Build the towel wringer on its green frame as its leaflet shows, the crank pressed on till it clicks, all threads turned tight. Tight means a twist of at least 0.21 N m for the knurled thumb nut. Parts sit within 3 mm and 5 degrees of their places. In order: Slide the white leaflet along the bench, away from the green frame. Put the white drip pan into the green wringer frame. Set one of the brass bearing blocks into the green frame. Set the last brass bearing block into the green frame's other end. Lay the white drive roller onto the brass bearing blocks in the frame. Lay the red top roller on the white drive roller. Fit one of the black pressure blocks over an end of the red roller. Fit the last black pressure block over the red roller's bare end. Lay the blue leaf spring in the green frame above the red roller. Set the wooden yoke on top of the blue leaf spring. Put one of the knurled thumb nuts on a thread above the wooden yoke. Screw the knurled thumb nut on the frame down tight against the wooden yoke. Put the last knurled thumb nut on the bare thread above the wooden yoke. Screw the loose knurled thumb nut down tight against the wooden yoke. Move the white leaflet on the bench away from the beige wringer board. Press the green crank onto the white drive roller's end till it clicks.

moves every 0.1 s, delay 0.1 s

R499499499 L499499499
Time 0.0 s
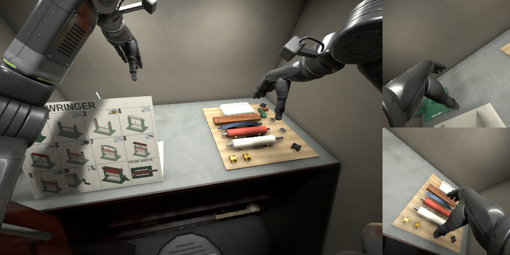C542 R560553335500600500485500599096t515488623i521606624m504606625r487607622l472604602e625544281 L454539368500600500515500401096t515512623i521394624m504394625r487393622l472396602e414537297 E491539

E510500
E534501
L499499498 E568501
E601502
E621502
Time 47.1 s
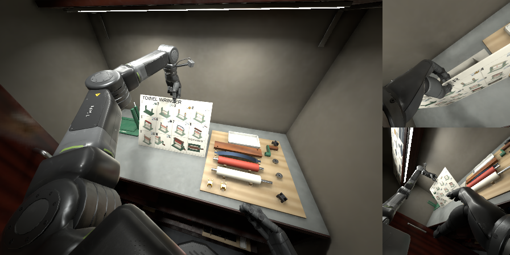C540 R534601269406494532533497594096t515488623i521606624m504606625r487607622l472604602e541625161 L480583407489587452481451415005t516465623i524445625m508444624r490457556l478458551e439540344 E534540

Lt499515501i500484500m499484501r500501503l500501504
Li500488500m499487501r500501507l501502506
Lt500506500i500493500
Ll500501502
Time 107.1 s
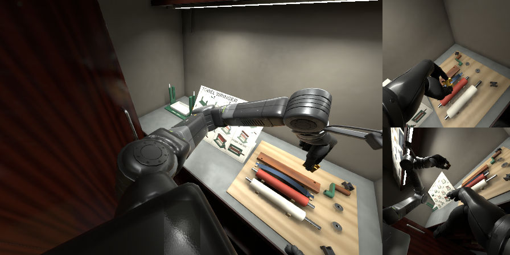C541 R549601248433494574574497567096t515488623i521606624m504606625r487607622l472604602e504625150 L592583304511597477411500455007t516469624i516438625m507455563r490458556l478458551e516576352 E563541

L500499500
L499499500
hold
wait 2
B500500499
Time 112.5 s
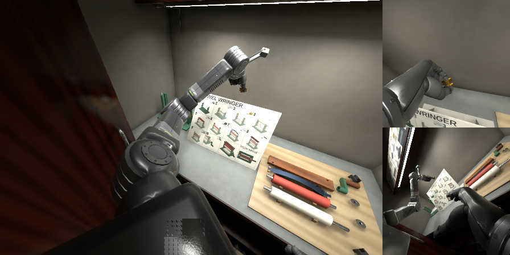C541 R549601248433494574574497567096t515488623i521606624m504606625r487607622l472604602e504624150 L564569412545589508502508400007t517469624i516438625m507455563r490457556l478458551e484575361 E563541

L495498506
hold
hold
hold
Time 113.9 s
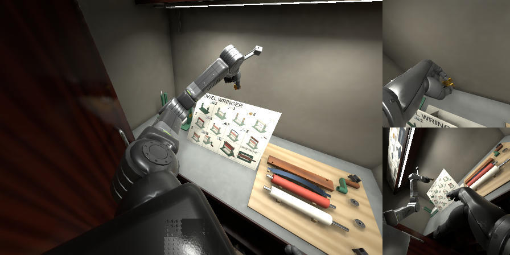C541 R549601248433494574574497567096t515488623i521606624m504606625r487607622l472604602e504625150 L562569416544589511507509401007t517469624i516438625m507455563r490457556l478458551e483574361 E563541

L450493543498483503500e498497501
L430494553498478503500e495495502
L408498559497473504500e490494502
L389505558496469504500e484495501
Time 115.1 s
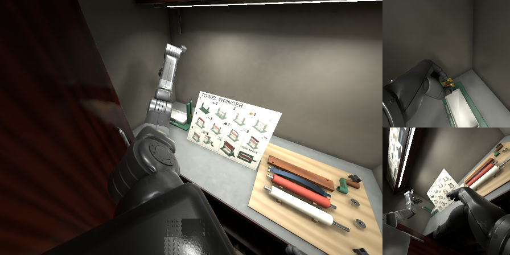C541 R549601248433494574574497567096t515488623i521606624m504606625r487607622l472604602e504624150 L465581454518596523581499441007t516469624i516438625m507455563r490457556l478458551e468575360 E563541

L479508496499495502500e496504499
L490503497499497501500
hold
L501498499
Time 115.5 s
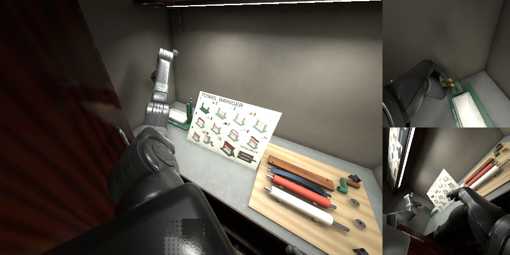C541 R549601248433494574574497567096t515488623i521606624m504606625r487607622l472604602e505625150 L457584453515596522584499446007t516469624i516438625m507455563r490457556l478458551e467576359 E563541

hold
hold
L497505505
L493511510500499500500
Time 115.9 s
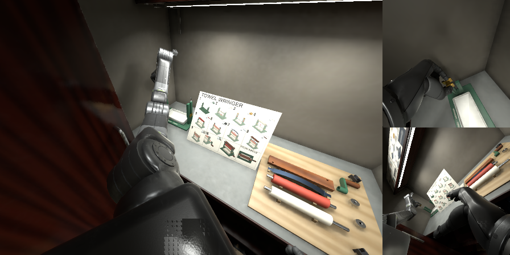C541 R549601248433494574574497567096t515488623i521606624m504606625r487607622l472604602e504625150 L457584453515596522584499446007t516469624i516438625m507455563r490457556l478458551e467575359 E563541

L492519511500499499500
L495523507
L499523503
L501517501
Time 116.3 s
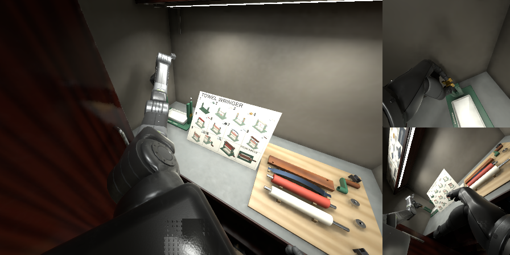C541 R549601248433494574574497567096t515488623i521606624m504606625r487607622l472604602e504625150 L454592457516596522585498447007t516469624i516438625m507455563r490457556l478458551e467576359 E563541

L501508499
hold
hold
hold
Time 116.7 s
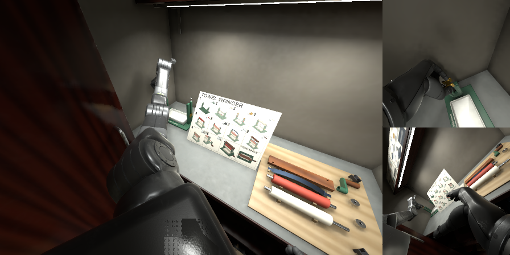C541 R549601248433494574574497567096t515488623i521606624m504606625r487607622l472604602e504625150 L453596457516596523585499447007t516469624i516438625m507455563r490457556l478458551e466578359 E563541

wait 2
L502501500
L502503500
L502505499
L502505499501501501500
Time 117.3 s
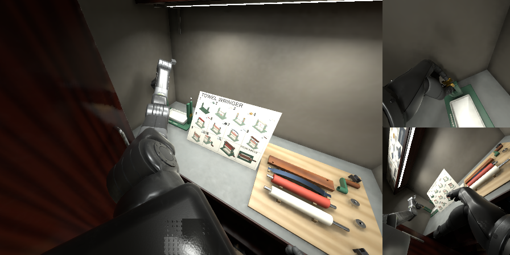C541 R549601248433494574574497567096t515488623i521606624m504606625r487607622l472604602e504625150 L454598458516596522585499447007t516469624i516438625m507455563r490457556l478458551e467578358 E563541

L502505499
L502504499
hold
hold
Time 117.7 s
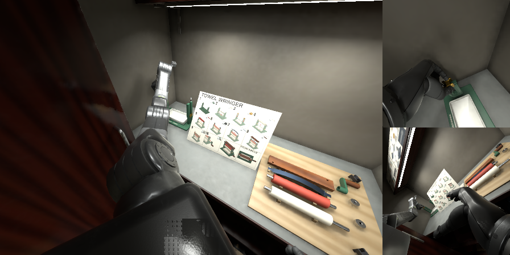C541 R549601248433494574574497567096t515488623i521606624m504606625r487607622l472604602e504625150 L454600458515596523584500446007t516469624i516438625m507455563r490457556l478458551e467580358 E563541

hold
hold
L502501499506500496500
L501502498512500492500
L500504497516500489500
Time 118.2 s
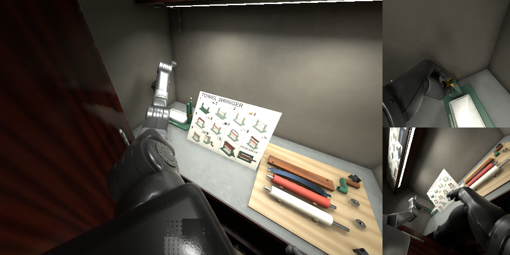C541 R549601248433494574574497567096t515488623i521606624m504606625r487607622l472604602e504625150 L454600458518594527584499446007t516468624i516438625m507455563r490457556l478458551e466585356 E563541

L499504497517500489500
L500505497518500489500
L500506497517500490500
L501509498516500490500
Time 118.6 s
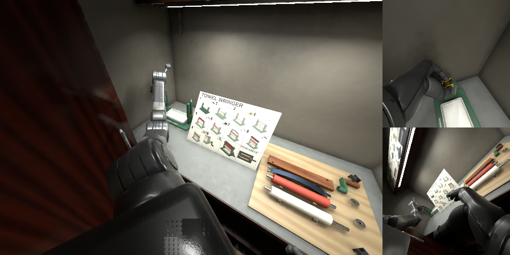C541 R549601248433494574574497567096t515488623i521606624m504606625r487607622l472604602e505625150 L453601457532582548584499446007t516468624i516438625m507455563r490457556l478458551e467598349 E563541

L501514498514500491500
L501524499509500494500
L501531499
L501535500
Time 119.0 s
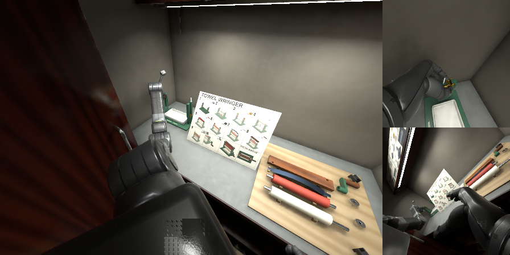C541 R549601248433494574574497567096t515488623i521606624m504606625r487607622l472604602e505625150 L453607457540570560584499446007t516469624i516438625m507455563r490457556l478458551e469607343 E563541

L502535499
L502531499
L502527499e498507493
L501516500
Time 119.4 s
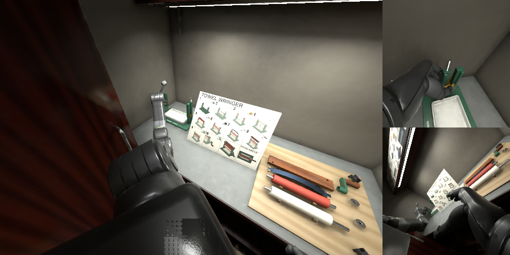C541 R549601248433494574574497567096t515488623i521606624m504606625r487607622l472604602e505625150 L453621457540570560584499445007t516469624i516438625m507455563r490457556l478458551e470611340 E563541

hold
hold
hold
hold
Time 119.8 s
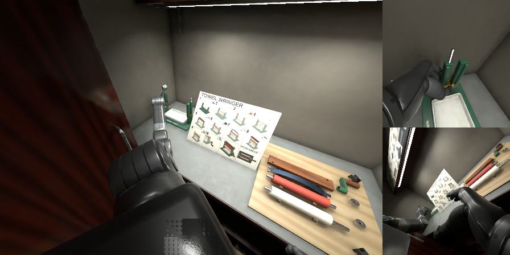C541 R549601248433494574574497567096t515488623i521606624m504606625r487607622l472604602e505625150 L453624457540570560584499446007t516469624i516438625m507455563r490457556l478458551e469611339 E563541

hold
hold
L502497501501500500500
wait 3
Lt501485495i502515495
Lt501495499i501505499
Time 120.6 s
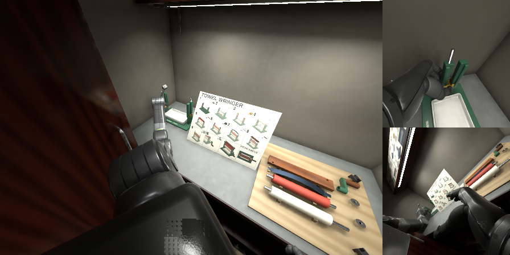C541 R549601248433494574574497567096t515488623i521606624m504606625r487607622l472604602e505625150 L453624457540569560584499446007t515469624i515438625m507455563r490457556l478458551e469611339 E563541

Lt500501500i500499500
Li500499500
Lt501501500i500498500
L501499499t501502500i500498500
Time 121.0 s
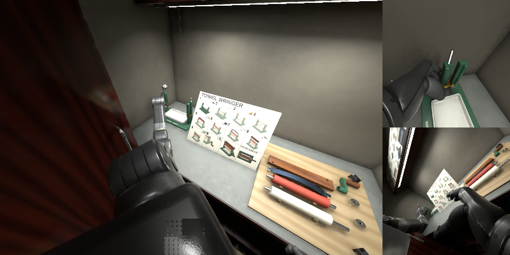C541 R549601248433494574574497567096t515488623i521606624m504606625r487607622l472604602e505625150 L453624458540569560584499446010t515471624i515436626m507455563r490457556l478458551e469611339 E563541

Lt500505500i500495500m500500502r500501501l500501501
Lm500501506r500500503l500500503
Lm500502507r500501504l500501504
Lm499501507r500501503l501502506
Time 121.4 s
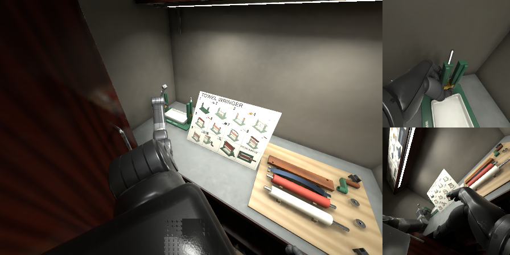C541 R549601248433494574574497567096t515488623i521606624m504606625r487607622l472604602e505625150 L453624457540569560584499446016t515475624i515431626m507456566r490458558l478458553e469611339 E563541

L501498498m499500503r500503504
L497491493m499500503r500502504l500501502
L493481487m500500504r500502503l500500502
L491467483m500500503r500500502
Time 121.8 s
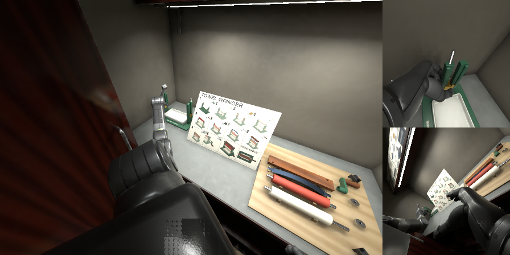C541 R549601248433494574574497567096t515488623i521606624m504606625r487607622l472604602e505625150 L452622456540569561584499446017t515476624i515430626m506457571r490460563l478460558e468612338 E563541

L492459483r500500502
L493454486m500499501
L495456490l501501501
L497463493r500499501
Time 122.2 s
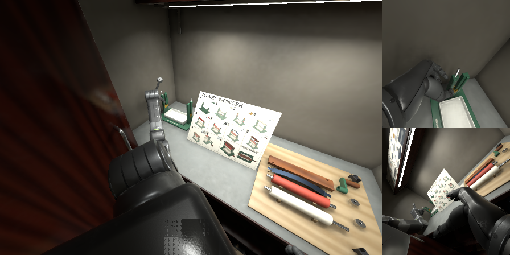C541 R549601248433494574574497567096t515488623i521606624m504606625r487607622l472604602e505625150 L449606450540569561584500446017t515476624i515430626m506457574r490460565l478460559e466610340 E563541

L499474495
L500485497
hold
hold
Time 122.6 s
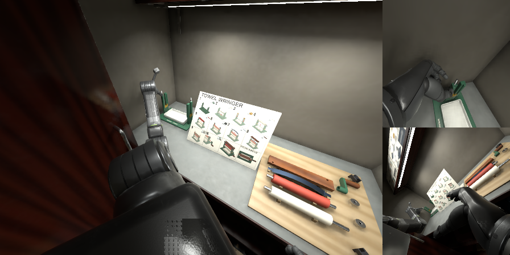C541 R549601248433494574574497567096t515488623i521606624m504606625r487607622l472604602e505625150 L447597448540569560584499446017t515476624i515430626m506456574r490460566l479461560e465608341 E563541

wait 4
L502500499
hold
hold
hold
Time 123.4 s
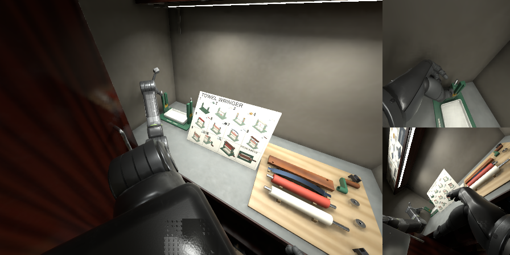C541 R549601248433494574574497567096t515488623i521606624m504606625r487607622l472604602e505625150 L448598448540569560584499446017t515476624i515430626m506456574r490460566l479461560e465608341 E563541

L509499495
L516499491e503507494
L519499489
L515498490
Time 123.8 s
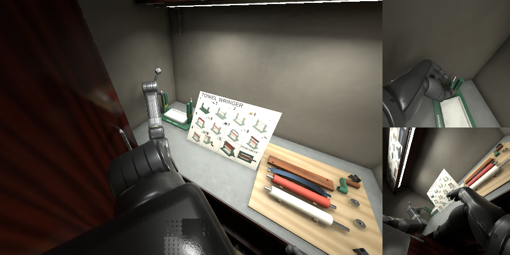C541 R549601248433494574574497567096t515488623i521606624m504606625r487607622l472604602e505625150 L452598446539569561584500446017t515476624i515430626m506456574r490460566l479461560e467610339 E563541

L509499494
L504498498
hold
hold
hold
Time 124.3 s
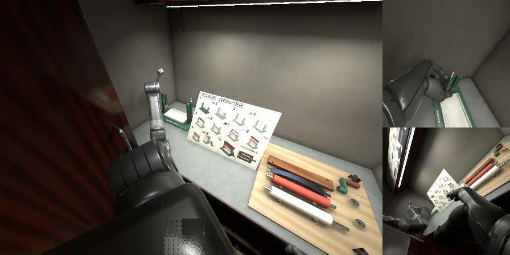C541 R549601248433494574574497567096t515488623i521606624m504606625r487607622l472604602e505625150 L454598444540569560584499446017t515476624i515430626m506456574r490460566l479461560e468611338 E563541

Lt500501500i500499500m500500501
Lt500509502i501490502m499499512
Lt500521502i503478502m498487534
Lt500531500i505473500m498456547
Lt500528497i505477497m499443537
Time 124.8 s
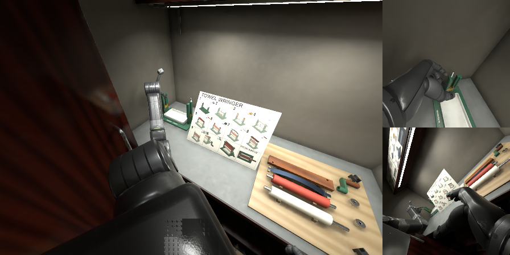C541 R549601248433494574574497567096t515488623i521606624m504606625r487607622l472604602e505625150 L454597444540569560584499446053t515495626i518409628m504444609r490460566l479461560e468611339 E563541

Li506485497m502457518
Lm502475502
Lm502489499
hold
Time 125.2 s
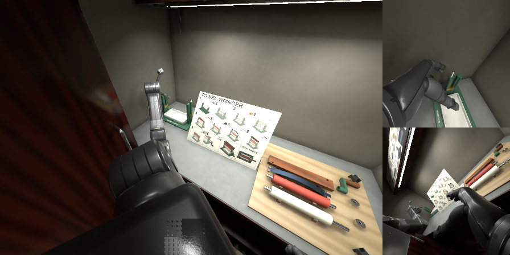C541 R549601248433494574574497567096t515488623i521606624m504606625r487607622l472604602e505625150 L454597444540569560584499446096t515512623i524395624m506396626r490460566l479461560e468611339 E563541

hold
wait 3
L516493496501502500500t500490501i500509501m500505500
L531486492502505500500t500485501i500514501m500511500
L546480488503508500500t500485501i500514501m500512500
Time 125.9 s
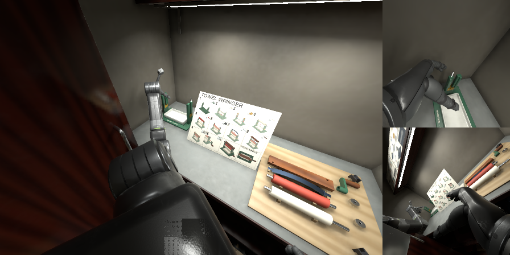C541 R549601248433494574574497567096t515488623i521606624m504606625r487607622l472604602e505625150 L457596443541569560583500444094t515507624i524400625m506396625r490460566l479461560e469612338 E563541

L551477486503509500500t500487500i500512500m500512500
L554476486503510500500t500487500i500512500m500512500
L554476486504510500500t500493500i500510500m500512500e510500501
L554476486504511500500t500494500i500505500m500510500e509499502
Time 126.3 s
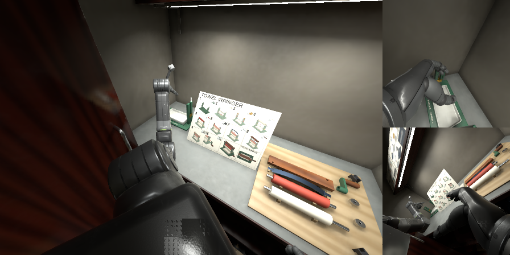C541 R549601248433494574574497567096t515488623i521606624m504606625r487607622l472604602e504625150 L476587438548566558576503435060t515489624i524417625m506412625r490460566l479461560e474613338 E563541

L554476486504511500500i500502500m500505500e511497504
L554475486503510500500t500499500i500501500m500501500e514496506
L555475486503510499500t501492499i500505499m500503499r500500498l500500498e514494506
L555475486504510499500t500498500i500502500m500502500r499500500l500500499
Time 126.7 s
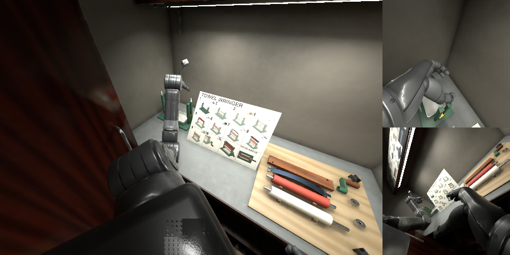C541 R549601248433494574574497567096t515488623i521606624m504606625r487607622l472604602e504625150 L498578432555563554566506425051t515486624i524421626m506419625r490460566l479461560e479611340 E563541

L554476486504511500500t500501500i500499500m500501500r500500501
L554477486504511500500r500500501l500500501
L554476486504510500500
L553476485504510500500
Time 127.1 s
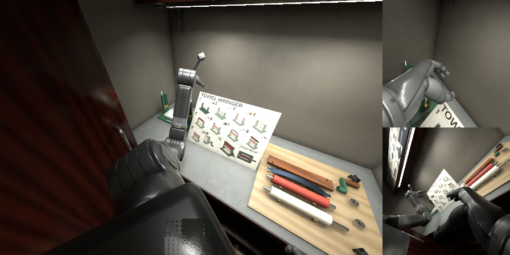C541 R549601248433494574574497567096t515488623i521606624m504606625r487607622l472604602e504625150 L519569427563560549555510417050t515485624i524421625m506421625r490460566l479461559e486608343 E563541

L553476482504510500500
L551477477504511500500e517490506
L549478473504511500500
L546479467505512501500
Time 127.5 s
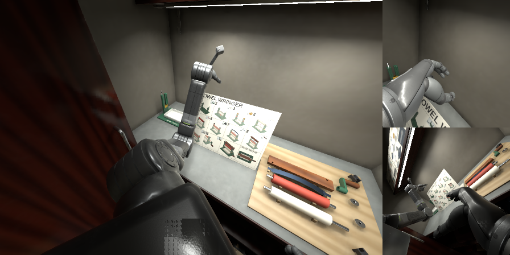C541 R549601248433494574574497567096t515488623i521606624m504606625r487607622l472604602e504625150 L539560419569558543543515411050t515486624i524421625m506421625r490460566l479461560e493604345 E563541

L543480462506512502500
L540482458506511502500
L538484456506511502500e515497498
L537484455505511502500e515496499
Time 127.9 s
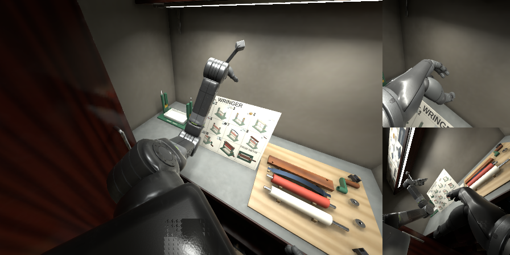C541 R549601248433494574574497567096t515488623i521606624m504606625r487607622l472604602e504625150 L555552403574557537529523407050t515486624i524421625m506421625r490460566l479461560e501603344 E563541

L536484454505511502500
L535484454506511502500
L536485454506511503500
L536485454505511503500
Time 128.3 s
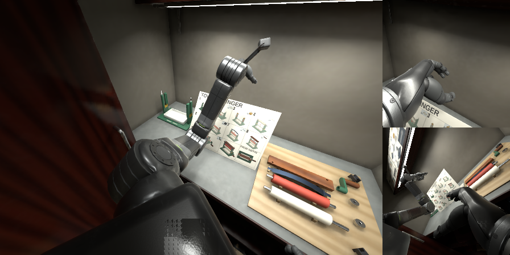C541 R549601248433494574574497567096t515488623i521606624m504606625r487607622l472604602e504625150 L569546385577556530514531406050t515486624i524421625m506421625r490460566l479461560e508600343 E563541

L537488453504511503500
L537493453504511504500e523491494
L537500453503510506500
L536507454502510507500
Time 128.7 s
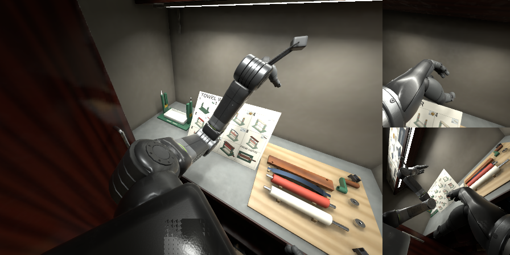C541 R549601248433494574574497567096t515488623i521606624m504606625r487607622l472604602e504625150 L583543366578559523499537407050t515486624i524421625m506421625r490460566l479461560e518596340 E563541

L535513454500509508500
L534519456499508510500
L533523457499507511500e520499484
L531529459499506512500e517500484
